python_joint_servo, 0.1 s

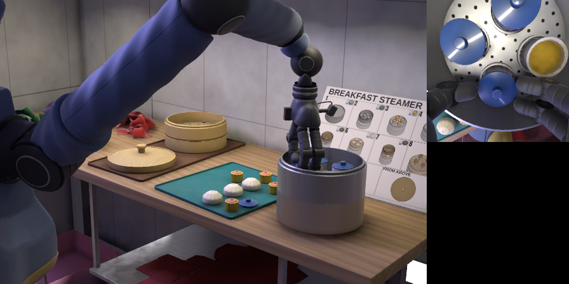R joints 18 132 -24 113 -72 36 -110, 417 -734 964, -1 1 -100, -84 -54 0, 48, tips 0 -38 164, 15 32 160, -15 33 160. Torso joints 435. Base. Camera -1017 -1061 1455, 89 35 -28, 37 -93 0
arm.servo_j([0.316, 2.305, -0.426, 1.974, -1.257, 0.624, -1.913])
arm.gripper.move(0.048)
arm.move_thumb(0.000, -0.038, 0.164)
arm.move_index(0.015, 0.032, 0.160)
arm.move_middle(-0.015, 0.033, 0.160)
torso.move(0.435)
base.move(0.000, 0.000, 0.000)

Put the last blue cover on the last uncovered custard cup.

arm.gripper.move(0.051)
arm.move_thumb(0.000, -0.037, 0.161)
arm.move_index(0.015, 0.036, 0.162)
arm.move_middle(-0.015, 0.036, 0.162)
